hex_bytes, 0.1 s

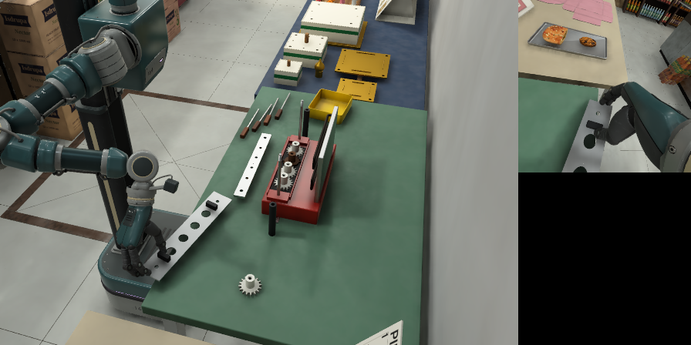R -239 873 714, 33 94 -11, -56 10 -82, 52, tips 11 12 124, 25 76 126, 8 82 125, -10 43 55, -22 41 51. Base. Camera 918, 0 65 76, 100 -1 0

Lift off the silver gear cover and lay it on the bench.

7FA8038188008008009CE800800800800800800800800800800800800800800800800800800
